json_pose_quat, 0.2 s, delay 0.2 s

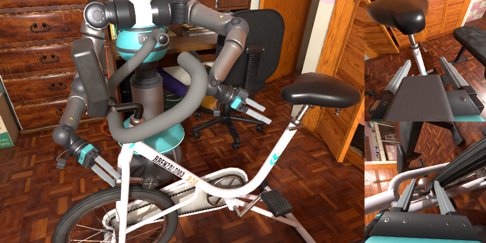R 508 -233 539, 63 58 -52, -43 -30 -85, 48. L 509 319 675, 34 81 -48, 93 -37 2, 80. Camera 1166 -225 1151, -80 28 -53, 34 94 -1
{"right": {"position": [0.508, -0.233, 0.539], "rotation": [0.458, -0.785, 0.377, -0.181], "gripper": 0.048}, "left": {"position": [0.509, 0.319, 0.675], "rotation": [0.278, -0.709, -0.485, -0.430], "gripper": 0.080}}

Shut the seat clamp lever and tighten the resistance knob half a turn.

{"right": {"position": [0.508, -0.232, 0.539], "rotation": [0.483, -0.781, 0.331, -0.219], "gripper": 0.010}, "left": {"position": [0.510, 0.319, 0.675]}}
